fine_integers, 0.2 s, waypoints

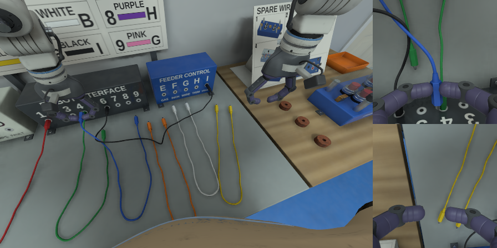R 349 -272 135, 0 0 -100, 0 100 0, 22, tips 0 -20 130, 0 19 130. L 430 251 76, -2 12 -99, -14 98 12, 6, tips 0 13 130, 0 -10 131. Base. Camera 109 -14 415, 59 -11 -80, -18 -98 0
34917,-27243,13483,-68,31408,-51,2214,0,-1962,13006,0,1913,13039,42979,25138,7647,2270,-31183,-1920,630,0,1296,13018,0,-995,13090,0,0,0

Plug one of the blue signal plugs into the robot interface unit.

34905,-27255,13473,-68,31400,-64,2234,0,-1954,12964,0,1919,13024,42147,30654,7539,2398,-31064,-2912,0,0,496,12518,0,305,12290,0,0,0
